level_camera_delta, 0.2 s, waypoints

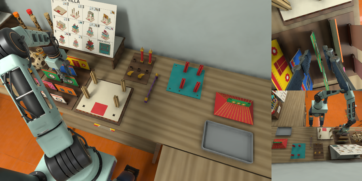R -431 852 639, 0 100 0, -32 0 -95, 36. Base. Camera 1745, -2 85 53, 100 3 0

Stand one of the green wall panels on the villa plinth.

R500508500500500500500 B500500500
